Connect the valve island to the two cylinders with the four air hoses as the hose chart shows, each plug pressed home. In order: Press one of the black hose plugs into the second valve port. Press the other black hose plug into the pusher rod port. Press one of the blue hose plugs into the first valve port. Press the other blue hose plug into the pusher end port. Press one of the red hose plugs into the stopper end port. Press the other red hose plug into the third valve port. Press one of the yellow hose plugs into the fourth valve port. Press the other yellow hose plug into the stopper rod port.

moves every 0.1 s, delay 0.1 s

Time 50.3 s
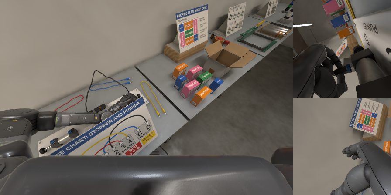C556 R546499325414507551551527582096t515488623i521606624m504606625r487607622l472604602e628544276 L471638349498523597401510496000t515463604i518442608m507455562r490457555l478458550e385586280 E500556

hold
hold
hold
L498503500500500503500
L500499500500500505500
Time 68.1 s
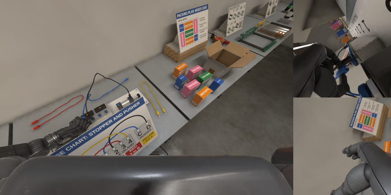C556 R546498325414507551551527582096t515488623i521606624m504606625r487607622l472604602e629544276 L411633305510514598401493511002t518466606i519443608m506455562r490457555l478457550e363551235 E500556

L501502501
L501504501
L501504501
L500503501
L500502500
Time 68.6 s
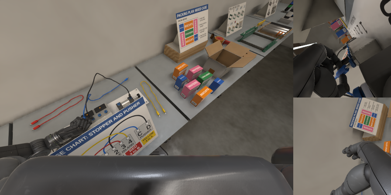C557 R546498325414507551551527582096t515488623i521606624m504606625r487607622l472604602e629544276 L411634305510514598401493511002t518466606i519443608m506455562r490457555l478457550e363552236 E500556

L500502499
L500502499
L500502499t501492496m500500501r500500501l500501501
Lt501490494i502512492
L499502499t502488493i503514491
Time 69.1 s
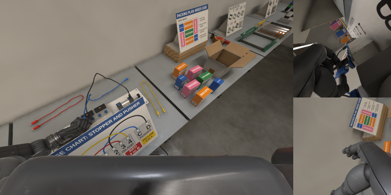C557 R546499325414507551551527582096t515488623i521606624m504606625r487607622l472604602e629544276 L411635305510514598401493511002t517466606i519443608m506455562r490457555l478458550e363553237 E500556

L499501499t503486492i502516489
Lt503485492i500517488l501500500
Lt503483490i503519486
Lt504486493i504517489
Lt504484491i504518487
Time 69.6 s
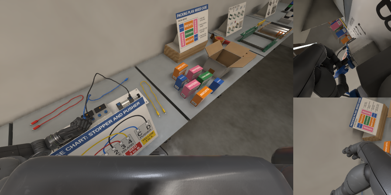C557 R546499325414507551551527582096t515488623i521606624m504606625r487607622l472604602e629544276 L411635305510514598401493511001t516465605i519443608m506455563r490457556l478458551e363553237 E500556

Lt504482490i504520486
hold
hold
Li504520485
hold
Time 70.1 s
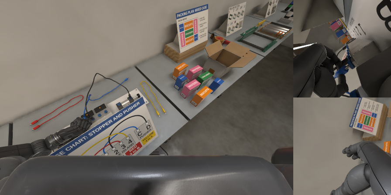C557 R546499325414507551551527582096t515488623i521606624m504606625r487607622l472604602e629544276 L411635305510514598401493511001t516465605i519443608m506455563r490457556l478458551e363553237 E500556

hold
Lt505484491i504518487
Lt505482489i504520485
hold
L499501499499500500500
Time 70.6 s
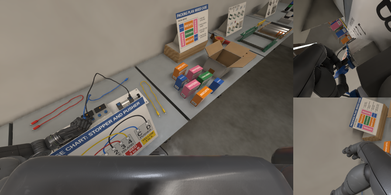C557 R546499325414507551551527582096t515488623i521606624m504606625r487607622l472604602e629544276 L411635305510514598401493511001t516465605i519443608m506455563r490457556l478458551e363553237 E500556

L499502497497498499500
L498502496495497498500
L498501495495496498500
L498501495495496498500
L498501494494496498500
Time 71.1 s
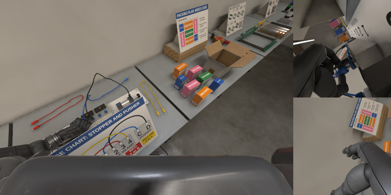C557 R546499325414507551551527582096t515488623i521606624m504606625r487607622l472604602e628544276 L410635304507519598400496507001t516465605i519443608m506455563r490457556l478458551e363552236 E500556

L497501494494496498500
L497501493494496499500
L498502494495497499500
hold
hold
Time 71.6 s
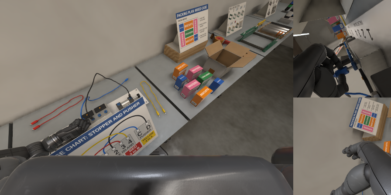C557 R546499325414507551551527582096t515488623i521606624m504606625r487607622l472604602e628544276 L410635303501527596400500502001t516465605i519443608m506455563r490457556l478458551e363550233 E500556

hold
hold
hold
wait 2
L499503499t506482490
hold
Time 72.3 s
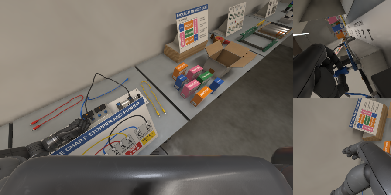C557 R546499325414507551551527582096t515488623i521606624m504606625r487607622l472604602e628544276 L410635303501527596400500501001t516465605i519443608m506455563r490457556l478458551e363550232 E500556

L499504499
hold
hold
hold
L499503496
